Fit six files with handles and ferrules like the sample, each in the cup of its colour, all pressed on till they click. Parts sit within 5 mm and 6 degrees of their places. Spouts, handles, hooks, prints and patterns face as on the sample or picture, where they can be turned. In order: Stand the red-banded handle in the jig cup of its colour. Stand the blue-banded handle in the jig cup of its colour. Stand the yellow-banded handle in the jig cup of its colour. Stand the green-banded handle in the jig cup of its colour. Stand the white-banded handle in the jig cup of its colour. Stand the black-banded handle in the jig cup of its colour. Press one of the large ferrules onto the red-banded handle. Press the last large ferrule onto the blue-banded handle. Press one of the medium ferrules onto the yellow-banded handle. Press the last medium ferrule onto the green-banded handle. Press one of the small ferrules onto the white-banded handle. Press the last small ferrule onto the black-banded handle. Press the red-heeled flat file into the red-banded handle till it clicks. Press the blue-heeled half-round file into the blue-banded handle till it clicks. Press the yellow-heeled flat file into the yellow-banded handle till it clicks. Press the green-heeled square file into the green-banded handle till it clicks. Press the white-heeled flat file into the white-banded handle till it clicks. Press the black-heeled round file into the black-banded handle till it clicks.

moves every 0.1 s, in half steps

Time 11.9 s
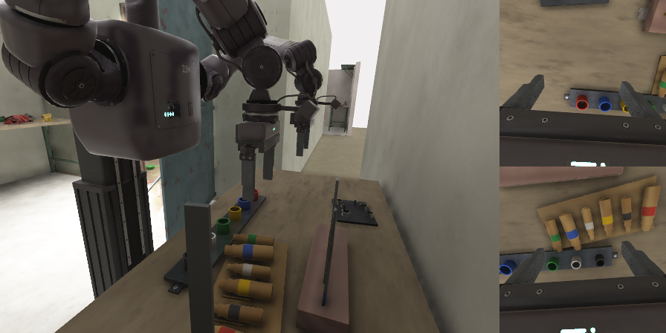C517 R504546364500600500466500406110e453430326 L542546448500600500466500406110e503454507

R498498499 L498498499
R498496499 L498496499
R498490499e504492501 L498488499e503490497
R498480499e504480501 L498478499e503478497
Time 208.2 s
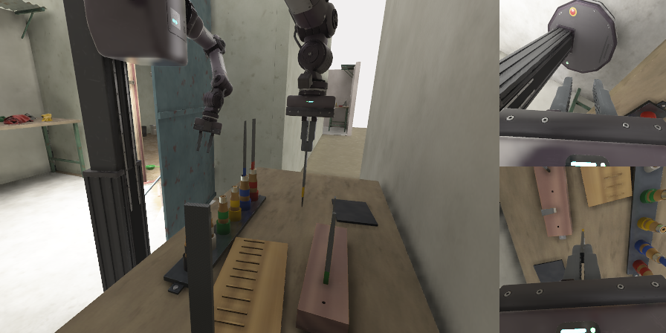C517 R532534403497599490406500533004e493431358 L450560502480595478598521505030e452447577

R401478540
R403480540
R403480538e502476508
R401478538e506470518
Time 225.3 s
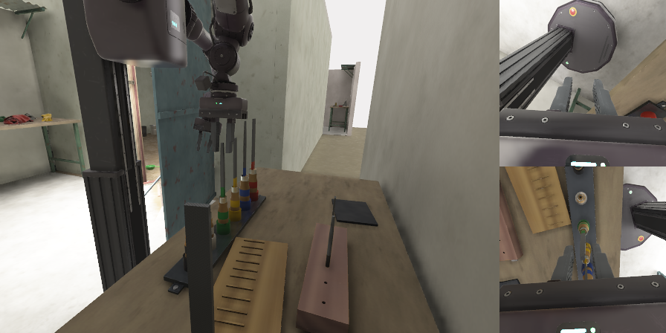C517 R482537402497599490406500534026e484432345 L450560502480595478598521505030e451448577

hold
R498496500
R498486500
R498474498
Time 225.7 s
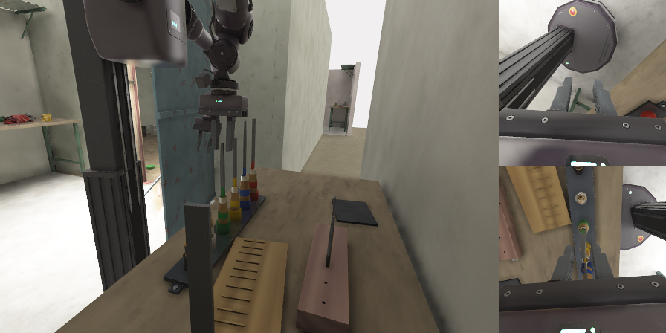C517 R482535402497599490406500534026e484431345 L450560502480595478598521505030e451448577

R502460498
R506452496
R522462490
R542482485
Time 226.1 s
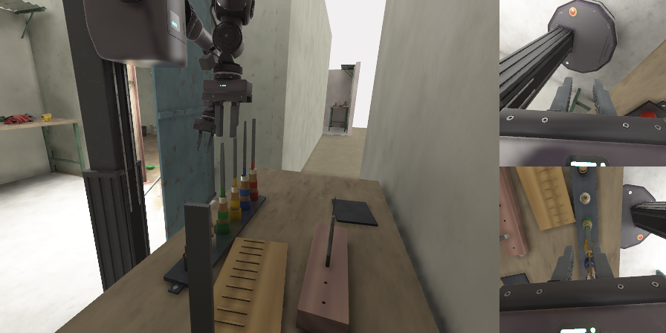C517 R484527401497599490406501534026e482426342 L450560502480595478598521505030e451448577

R564508479
R581528476e506504506
R587538472
R591540470
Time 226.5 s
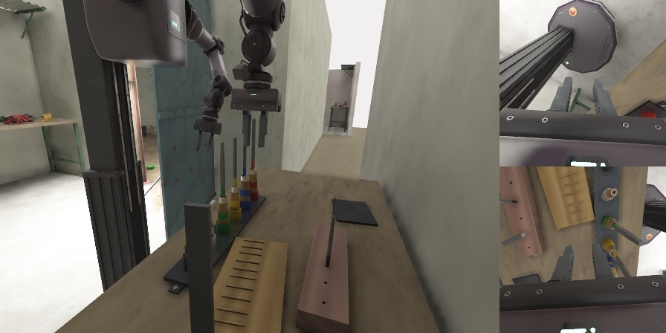C517 R504532396496599490406500534026e482427343 L450560502480595478598521505030e451448577

R589540470
R589540472
R591540472
R591540472
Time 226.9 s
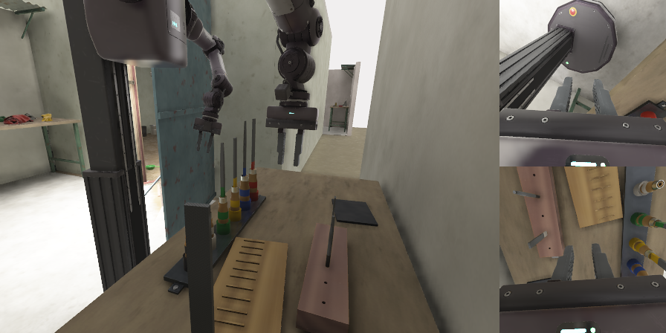C517 R525542389496599490406500534026e487432348 L450560502480595478598521505030e451448577

R591540472
R589538472
R579532474
R567528477
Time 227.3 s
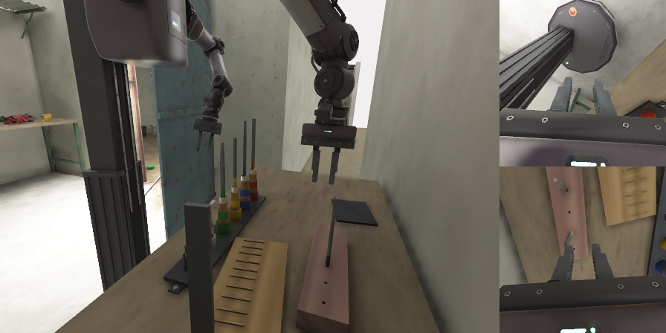C517 R544550384496599490406500534026e493438357 L450560502480595478598521505030e451448577

R544520483
R526510491
R510502496
R500500498
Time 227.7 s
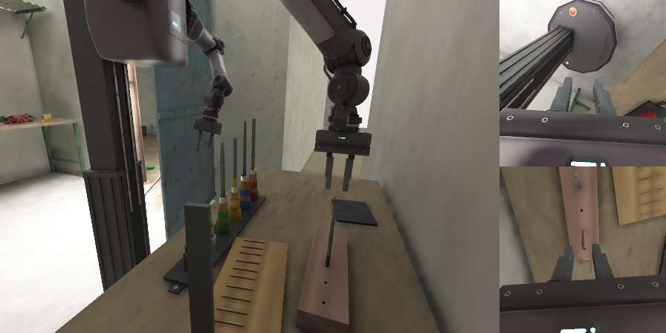C517 R549552382497599490406500534026e495441362 L450560502480595478598521505030e451448577

hold
hold
R498512498
R498526498
R496532498
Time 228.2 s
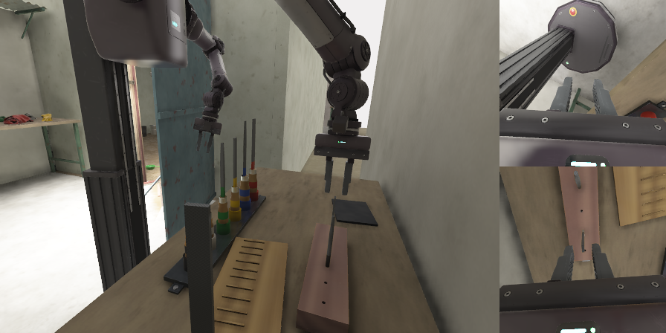C517 R549555382497599490406500534026e495443363 L450560502480595478598521505030e451448577

R496534500
R498528500
R498522498
R498512498
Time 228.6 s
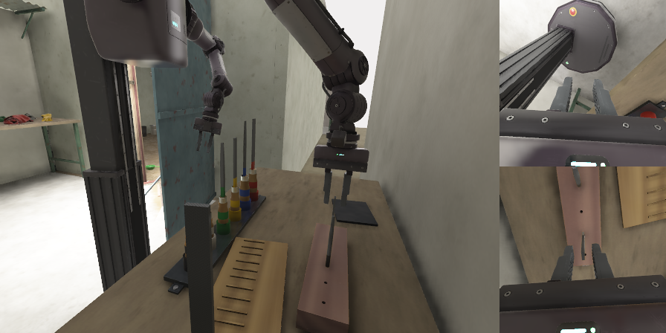C517 R549562382497599490406500534026e496447366 L450560502480595478598521505030e451448577

R496508500
hold
hold
R498498498500500500474
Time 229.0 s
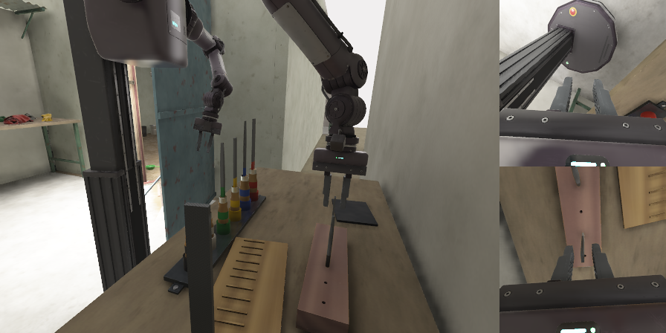C517 R549563382497599490406500534026e496448366 L450560502480595478598521505030e451448577

hold
hold
hold
hold
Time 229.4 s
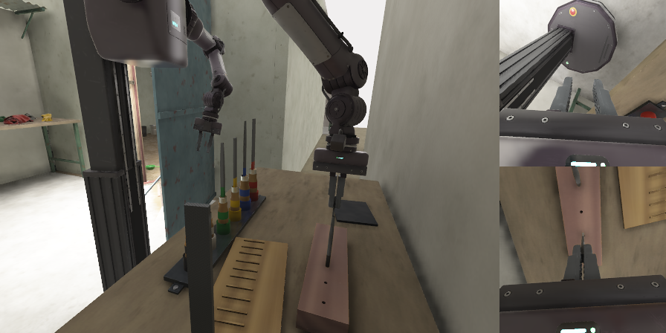C517 R549563382497599490406500534003e496448366 L450560502480595478598521505030e451448577

hold
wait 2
R498486498
R498470498e498490492
R496450500
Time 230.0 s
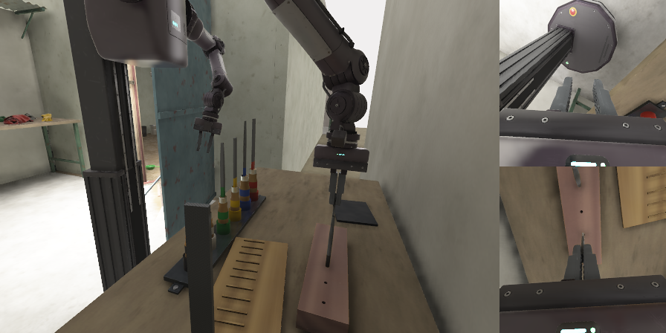C517 R549560382497599490406500534003e496447365 L450560502480595478598521505030e451448577

R492438498
R480438500
R462446499
R436458499
